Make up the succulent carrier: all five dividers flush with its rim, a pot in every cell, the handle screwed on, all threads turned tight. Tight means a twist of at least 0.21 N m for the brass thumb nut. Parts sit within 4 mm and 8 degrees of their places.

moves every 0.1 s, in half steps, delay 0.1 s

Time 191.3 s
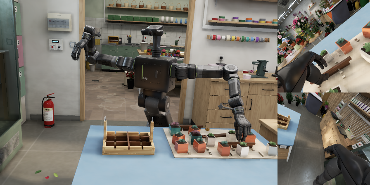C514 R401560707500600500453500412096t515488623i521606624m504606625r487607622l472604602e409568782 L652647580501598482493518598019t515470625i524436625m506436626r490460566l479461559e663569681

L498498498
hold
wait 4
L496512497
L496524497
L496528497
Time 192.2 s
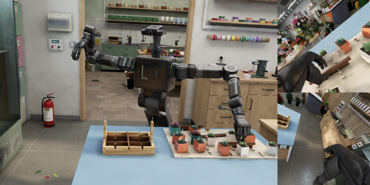C514 R401560707500600500453500412096t515488623i521606624m504606625r487607622l472604602e409568782 L652648580501598482493518598019t515470625i524436625m506436626r490460566l479461559e663569681

L498526498t500496500i500502501m500503500
L498520500t500494500i500504501m500506500
L498512500i500505500
L498504500t500494500i500507500m500506500
Lt500495500i500507500m500506500
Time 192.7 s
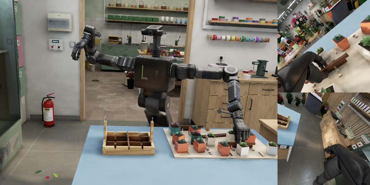C514 R401560707500600500453500412096t515488623i521606624m504606625r487607622l472604602e409568782 L652654580501598482493518598009t515465625i524440626m506442626r490460566l479461559e663572678

Lt500497500i500507500m500503500
L498500498t500497499i499503499m500502499
Lt501492497i499503498m500503498r500500498l500500499
Lr500500497l500500497
Lt501493498
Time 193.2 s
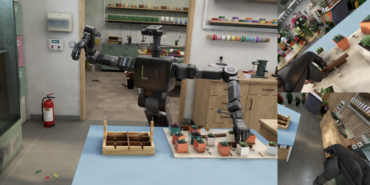C514 R401560707500600500453500412096t515488623i521606624m504606625r487607622l472604602e409568782 L651654580501598482493518598004t515463625i524444626m506444626r490460565l479461559e663572678

Lr500500497l501500497
hold
L498490500e501504504
L498476500r500499498l500499499e503498510
L498454500e504488517
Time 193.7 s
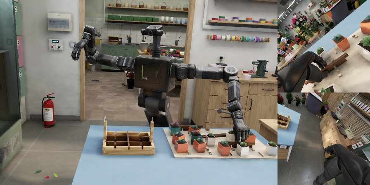C514 R401560707500600500453500412096t515488623i521606624m504606625r487607622l472604602e409568782 L651653580501598482493518598005t515463625i524444626m507444626r490460561l479461555e663572679

L498434500e504480519
L498418498e505476527
L498412500e504480529
L498418500e503486523
L498436498e502494514
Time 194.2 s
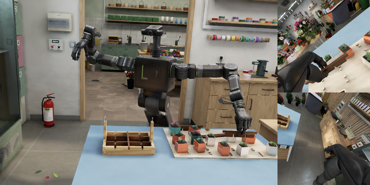C514 R401560707500600500453500412096t515488623i521606624m504606625r487607622l472604602e409568782 L651635580501598482493518598004t515463625i524444626m507444626r490459560l479460555e664567684

L498458498e501496508
L498480498
hold
hold
hold
B499501496
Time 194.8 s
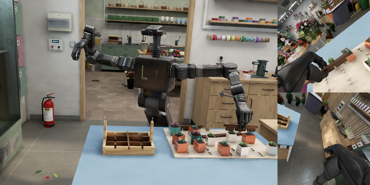C514 R401560707500600500453500412096t515488623i521606624m504606625r487607622l472604602e409568782 L652627580501598482493518598004t515463625i524444626m507444626r490459560l479460555e664566687

B496505483
B492509465
B488514450
B485516442
B485518438
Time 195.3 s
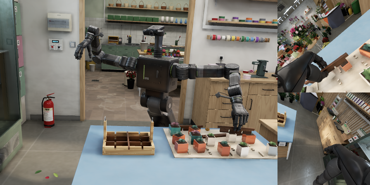C514 R405561724500600500443500418096t515488623i521606624m504606625r487607622l472604602e420568795 L639627569499598482505518598004t515463625i524444626m507444626r490459560l479460555e664566676

B486517441
B488514451
B492509464
L494498499500500498500 B496504482
hold
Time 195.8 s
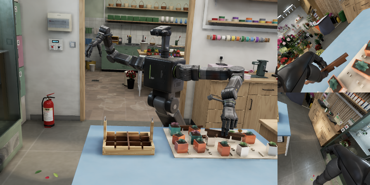C514 R418560749499600500429499429096t515488623i521606624m504606625r487607622l472604602e446568818 L619628554496598483523518596004t515463625i524444626m507444626r490459560l479460555e662566653

hold
hold
hold
hold
hold
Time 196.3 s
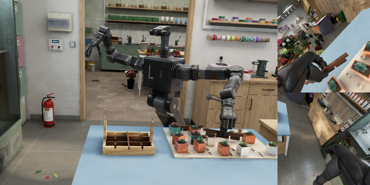C514 R417560750500600500429500429096t515488623i521606624m504606625r487607622l472604602e447568819 L618627554496598483523517596004t515463625i524444626m507444626r490459560l479460555e662566652

hold
hold
L476498495500502500500
L455500488500506500500
L426502480500510500500
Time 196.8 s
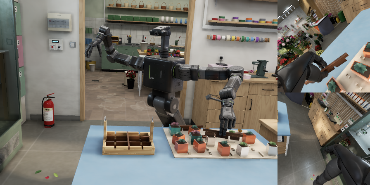C514 R417560750500600500429500429096t515488623i521606624m504606625r487607622l472604602e447568819 L616627553496598483524518596004t515463625i524444626m507444626r490459560l479460555e662566652

L407504474500512498500
L389504471500516498500
L387504471500520500500
L385504473502522500500
L384504477502524500500
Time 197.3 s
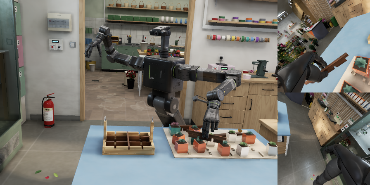C514 R417560749500600500429500429096t515488623i521606624m504606625r487607622l472604602e447568819 L591629546494599484537517591004t515463625i524444626m507444626r490459560l479460555e653570637

L384504481500528500500
L385504483500532500500
L382504489500536500500
L382502493500538500500
L385502499500540498500
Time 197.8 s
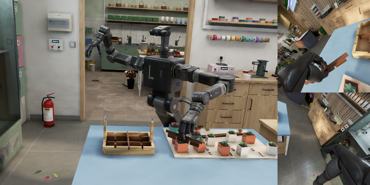C514 R417560749500600500429500429096t515488623i521606624m504606625r487607622l472604602e447568819 L561630542491599488561516578004t515463625i524444626m507444626r490459560l479460555e638576622

L389502504500540498500e427512460
L392504510500540500500e422510462
L391502514500540500500
L390504524500538500500
L391504530500538498500
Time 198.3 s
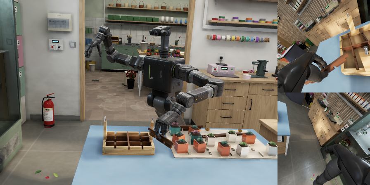C514 R417560749500600500429500429096t515488623i521606624m504606625r487607622l472604602e447568819 L532631543488599492584514552004t515463625i524444626m507444626r490459560l479460555e618580611

L392504540500536498500
L393504549500534500500
L398504553500528500500e429506491
L402504556500526500500e428502493
L401502560500522500500
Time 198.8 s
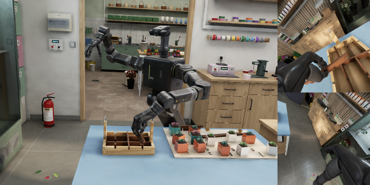C514 R416560749500600500429500429096t515488623i521606624m504606625r487607622l472604602e447568819 L505633554487599497596513526004t515463625i524444626m507444626r490459560l479460555e598584607

L401504560500520500500
L401506560500518500500
L408514557500514500500
L430526543500510500500
L456534527
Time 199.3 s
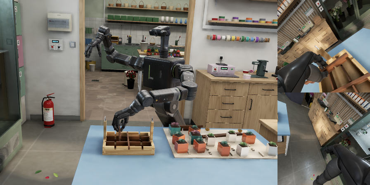C514 R416561749500600500429500429096t515488623i521606624m504606625r487607622l472604602e447568819 L480636569488599499599513510004t515463625i524444626m507444626r490459560l479460555e579586607

L482530512
L497522504
L504510499
hold
L502498500
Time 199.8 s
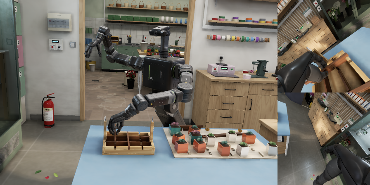C514 R416561749500600500429500429096t515488623i521606624m504606625r487607622l472604602e447568819 L476642571487599499599513509004t515463625i524444626m507444626r490459560l479460555e573590608

L502498500500502500500
hold
L502498500500500500500
hold
hold
hold
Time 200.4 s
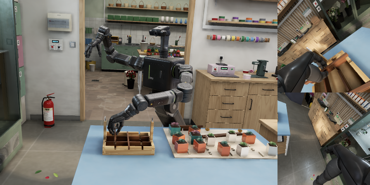C514 R416561749500600500429500429096t515488623i521606624m504606625r487607622l472604602e447568819 L476642571488599499599513508004t515463625i524444626m507444626r490459560l479460555e573590608

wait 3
L506496501e506494499
Le506494499
hold
hold
L502498500
L504500501498502498500
L504504501499502496500
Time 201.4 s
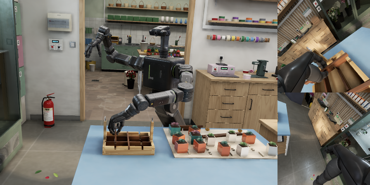C514 R416561749500600500429500429096t515488623i521606624m504606625r487607622l472604602e447568819 L476642571488599499599513508004t515463625i524444626m507444626r490459560l479460555e574589608

L506504501497502496500
L506504501497502496500
L504504501
L502508500500500498500
L504510501
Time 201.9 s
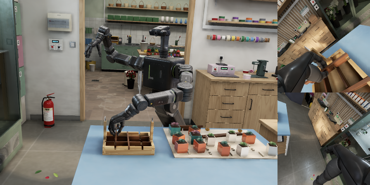C514 R416561749500600500429500429096t515488623i521606624m504606625r487607622l472604602e447568819 L477643571491600497599509506004t515463625i524444626m507444626r490459560l479460555e573589608

L504510501
hold
L502500498
hold
hold
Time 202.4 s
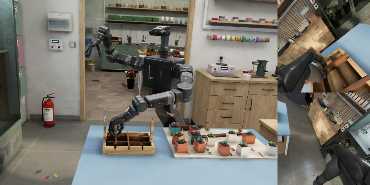C514 R416561749500600500429500429096t515488623i521606624m504606625r487607622l472604602e447568819 L477645571491600497599509507004t515463625i524444626m507444626r490459560l479460555e573590608

L502498500
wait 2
L500498500
L498500502
L498502502
L500506500
L502508500
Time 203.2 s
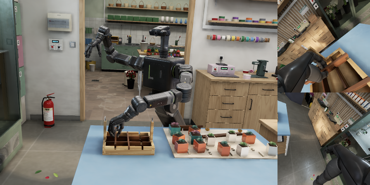C514 R416561749500600500429500429096t515488623i521606624m504606625r487607622l472604602e447568819 L476646571492600497599509507004t515463625i524444626m507444626r490459560l479460555e572590609

L502510500
L502510500
L502508500
L502508500
L502508500
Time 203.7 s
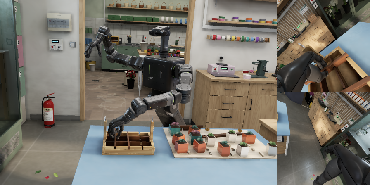C514 R416561749500600500429500429096t515488623i521606624m504606625r487607622l472604602e447568819 L476649571492600497599509507004t515463625i524444626m507444626r490459560l479460555e572592609

L504508501500498500500
hold
L506502501
L504500501500502500500
L502502500
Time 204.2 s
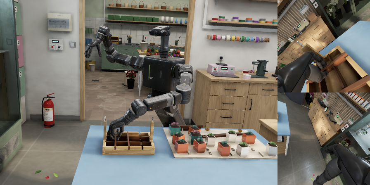C514 R416561749500600500429500429096t515488623i521606624m504606625r487607622l472604602e447568819 L477650571492600497599509507004t515463625i524444626m507444626r490459560l479460555e572593609

L500502502500502500500
L498500500
L498500500500498502500t502493498i499502499
hold
L504502501500498500500
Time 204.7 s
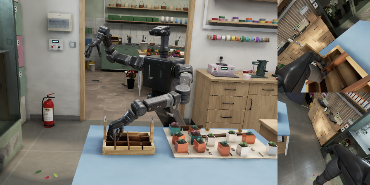C514 R416561749500600500429500429096t515488623i521606624m504606625r487607622l472604602e447568819 L476651571491600497599509507004t515464625i524444626m507444626r490459560l479460555e571593609

L504504501
L504506501
L504506501
L504508501
L502508500500502500500
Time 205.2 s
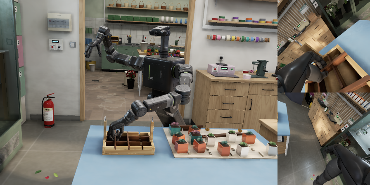C514 R416561750500600500429500429096t515488623i521606624m504606625r487607622l472604602e447568819 L476652571491600497599509508004t515463625i524443626m507444626r490459560l479460555e571594610

L502506500
hold
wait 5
L504502501500502500500
L506504501
L506504499500504500500
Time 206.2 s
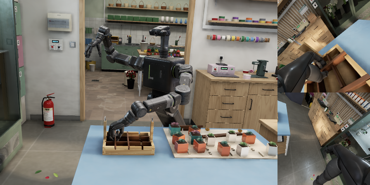C514 R416561750500600500429500429096t515488623i521606624m504606625r487607622l472604602e447568819 L476653571491600497599509506004t516463625i524443626m507444626r490459560l479460555e571594610

Lt500494498i500504499m499504498
L504504501500500500500
L502504500500496500500
L500504500500494498500
L498504498500494498500e496492499
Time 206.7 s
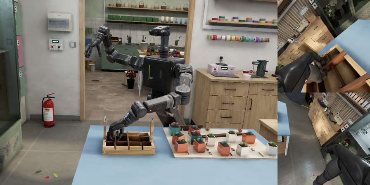C514 R416561750500600500429500429096t515488623i521606624m504606625r487607622l472604602e447568819 L476653571491600497599509506004t515463624i525443626m506444626r490459560l479460555e571595610

L498504498500494500500
L500502498500498500500
L504502499500502500500i499502500m500503499
L504504499500506500500
L506508499500506498500
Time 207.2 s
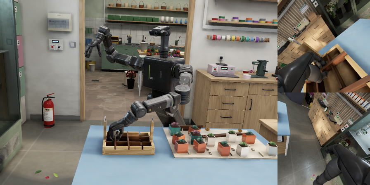C514 R416561750500600500429500429096t515488623i521606624m504606625r487607622l472604602e447568819 L476653571491600497599509508004t515463624i524444626m506444625r490459560l479460555e571594610

L504510499
L504508499500502498500
hold
hold
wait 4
L506504497500502502500
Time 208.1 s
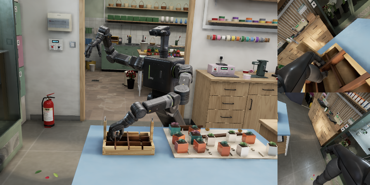C514 R416561750500600500429500429096t515488623i521606624m504606625r487607622l472604602e447568819 L476655571492600497600508505004t515463624i524443626m506444626r490459560l479460555e570594610

L506506497499504504500
L506510497
L506510499
Lt499494498i499504498
L504506499
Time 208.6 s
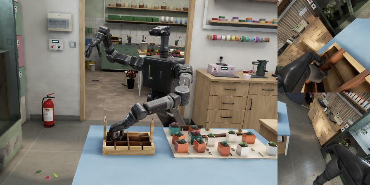C514 R416561750500600500429500429096t515488623i521606624m504606625r487607622l472604602e447568819 L477656571490599497599510504004t515462624i524443626m506444626r490459560l479460555e570596610

hold
hold
hold
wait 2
L506500499498500502500
L506498499496500501500
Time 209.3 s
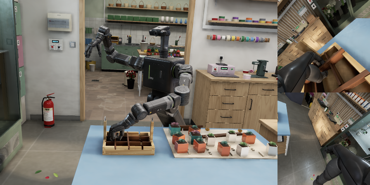C514 R416561750500600500429500429096t515488623i521606624m504606625r487607622l472604602e447568819 L477656571490599497599510504004t515462624i524443626m506444626r490459560l479460555e570596610

L506496499494500503500
L504492499494500503500
L504492499494500503500
L504490499496500503500
L504490499496500503500
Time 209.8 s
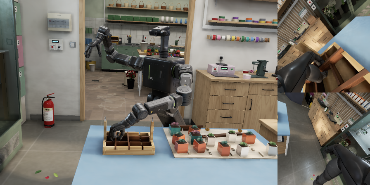C514 R416561749500600500429500429096t515488623i521606624m504606625r487607622l472604602e447568819 L477655571488599492599512503004t515462624i524443626m506443626r490459560l479460555e573596609

L504492499494502503500
L504494501
L502496500498500502500
hold
L502498500
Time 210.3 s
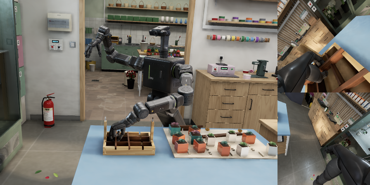C514 R416561749500600500429500429096t515488623i521606624m504606625r487607622l472604602e447568819 L477654571486598489599514502004t515463624i524443626m506444626r490459560l479460555e575595609

hold
hold
L500500502
L502500502502500502500
hold
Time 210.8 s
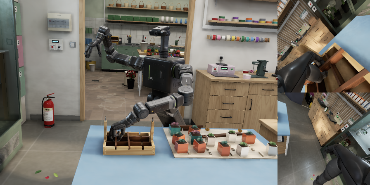C514 R416561749500600500429500429096t515488623i521606624m504606625r487607622l472604602e447568819 L477654571486598489599514502004t515463624i524443626m506444626r490459560l479460555e575595609

L504500501
L504500501500502500500
L502500500
L498500500500502500500t501495499m500504498
L496500499
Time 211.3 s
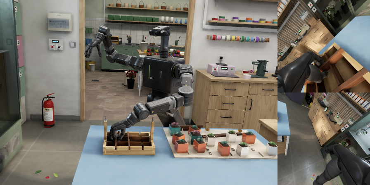C514 R416561749500600500429500429096t515488623i521606624m504606625r487607622l472604602e447568819 L477655571486598489599515501004t515463624i524443626m506444626r490459560l479460555e576596609

L498500500500498500500
L500502500
L504502501
L506504499
L504506499
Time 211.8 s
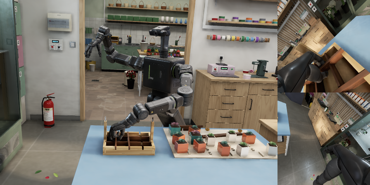C514 R416561749500600500429500429096t515488623i521606624m504606625r487607622l472604602e447568819 L477655571486598489599514502004t515464625i524444626m506444625r490459560l479460555e575596609

L502506498
L502508500
L504510501
hold
L502500498
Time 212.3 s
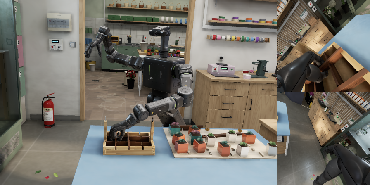C514 R416560750500600500429500429096t515488623i521606624m504606625r487607622l472604602e447568819 L477656571485598489599515502004t515463625i524444625m506445625r490459560l479460555e575597610

hold
L502500500
L502500500
hold
hold
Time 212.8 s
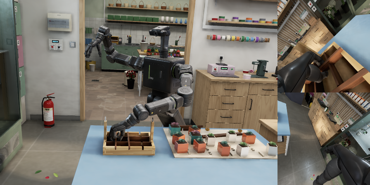C514 R416561750500600500429500429096t515488623i521606624m504606625r487607622l472604602e447568819 L477656571486598489599514502004t515464625i524444625m506445625r490459560l479460555e575597610

hold
L504500501500502502500
L506500499500504502500
L508502499500506502500
L508502499499504504500t500493498m500503499
L506504499
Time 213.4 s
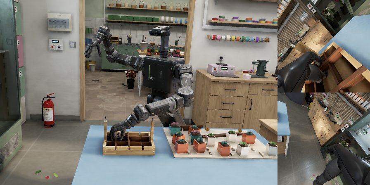C514 R416561750500600500429500429096t515488623i521606624m504606625r487607622l472604602e447568819 L477656571484598489599516499004t515463625i524443626m506444625r490459560l479460555e575597610

L504506499
hold
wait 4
L504506499500502500500
L504506499502504502500
L504506499501504504500
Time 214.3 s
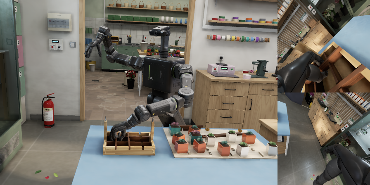C514 R416561750500600500429500429096t515488623i521606624m504606625r487607622l472604602e447568819 L478656571483598489599517499004t515462624i524443626m507444626r490459560l479460555e576598610

L504508499501504504500
L504508497501504504500
L508512497503504504500
L508518497504504503500
L508526499
